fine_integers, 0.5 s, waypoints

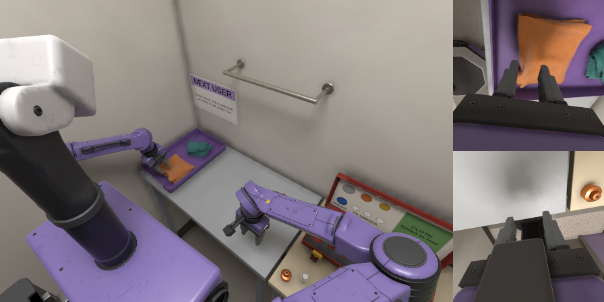R 360 -77 902, 0 0 -100, -9 -100 0, 47. L 425 443 868, 23 -2 -97, 97 -9 23, 35. Base. Camera 34 -278 1638, 56 48 -68, 60 -80 -7
35982,-7735,90193,31372,-1472,-39,4716,42496,44339,86817,21919,19905,2284,3535,0,0,0

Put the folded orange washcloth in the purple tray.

36003,-7716,90188,31370,-1472,-40,4716,45863,45760,86429,23043,20910,3422,1235,17,-1,-2
